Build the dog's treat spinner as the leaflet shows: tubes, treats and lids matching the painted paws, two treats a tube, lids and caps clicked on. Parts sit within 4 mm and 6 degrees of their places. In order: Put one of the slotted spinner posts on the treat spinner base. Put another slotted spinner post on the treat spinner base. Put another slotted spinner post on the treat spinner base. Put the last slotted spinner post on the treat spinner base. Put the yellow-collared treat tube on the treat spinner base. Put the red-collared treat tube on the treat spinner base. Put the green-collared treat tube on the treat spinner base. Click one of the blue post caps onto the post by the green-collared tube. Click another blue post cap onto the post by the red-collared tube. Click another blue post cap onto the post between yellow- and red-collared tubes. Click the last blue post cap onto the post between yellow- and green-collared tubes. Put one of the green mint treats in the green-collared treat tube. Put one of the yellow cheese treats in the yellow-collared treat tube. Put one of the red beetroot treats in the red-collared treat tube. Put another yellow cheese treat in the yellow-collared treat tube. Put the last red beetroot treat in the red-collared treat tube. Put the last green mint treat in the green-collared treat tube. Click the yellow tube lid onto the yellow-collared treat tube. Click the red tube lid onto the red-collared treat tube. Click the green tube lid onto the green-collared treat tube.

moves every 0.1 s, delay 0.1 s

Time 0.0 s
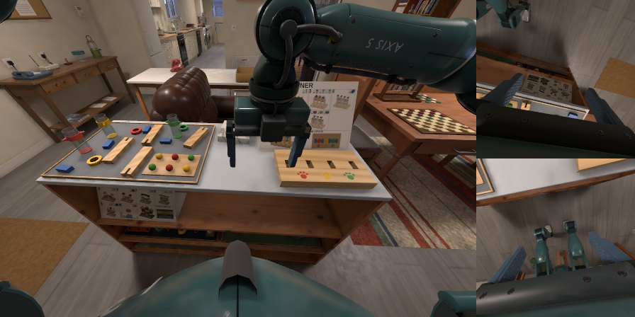C542 R510554308500600500600500501110e585510301 L367550283501600500400501499110e442486292

hold
R500497500 L500497500
R500490500e500491500 L500491500e500491500
R500483500e500483500 L500484500e500483500
R500482500e500480500 L500482500e500480501
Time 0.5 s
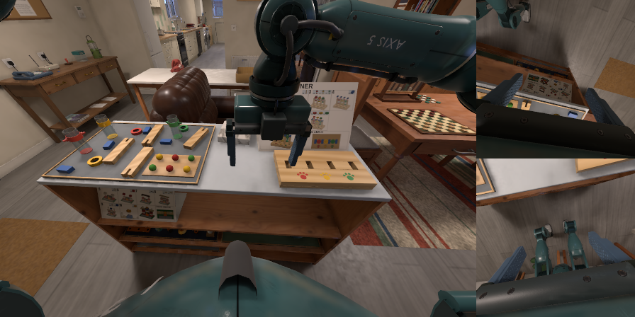C542 R510553308500600500600500501110e585511301 L367549283501600499400500499110e442487292

R500488500e500486500 L500487500e500486501
L500494500
R500499500
hold
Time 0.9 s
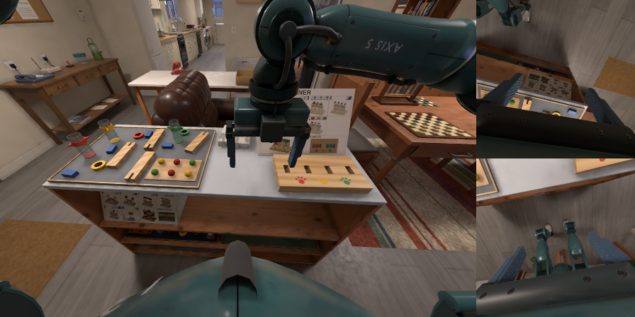C542 R510554308500600500600500501110e585510301 L367550283501600500400501499110e442486292

hold
hold
L493500497498500501500
L485500493495500502500
L476500487491500504500
